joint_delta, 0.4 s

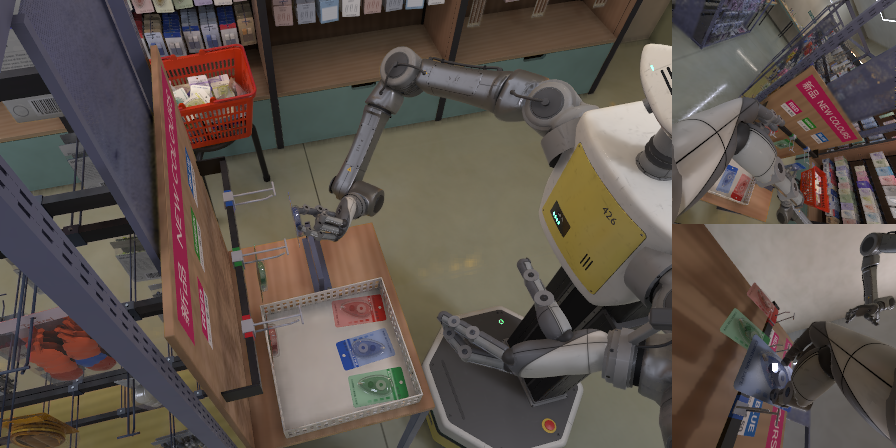R joints 48 65 -87 95 -101 -67 74, 636 -233 323, 89 -6 46, -3 98 19, 25, tips 14 21 134, 16 78 135, 7 48 68, -11 47 60. L joints 48 67 14 126 -89 82 -57, 457 182 672, 22 -96 -19, -88 -28 38, 104, tips 9 10 133, 25 -112 135, 6 -113 135, -11 -113 131. Torso joints 832. Camera 712 420 1252, -13 -55 -82, -97 24 0

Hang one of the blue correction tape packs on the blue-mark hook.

R498498505487491485502485t501512498i501490498m500499500r500499500
